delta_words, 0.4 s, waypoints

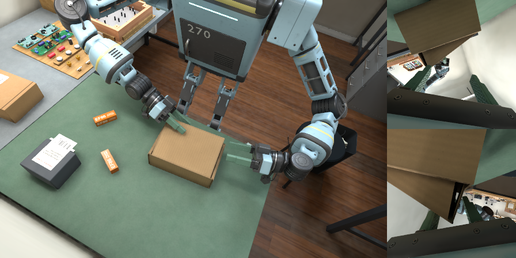R 45 662 470, 80 37 -48, 31 43 85, 48. L 198 632 364, -96 11 27, -28 -53 -80, 86. Base. Camera 777, 10 82 57, 99 -12 0

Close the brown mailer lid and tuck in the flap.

R right 5 down 17 away 13 tipaway 23 cw 2 tipright 2 open 30 L right 0 B500500500
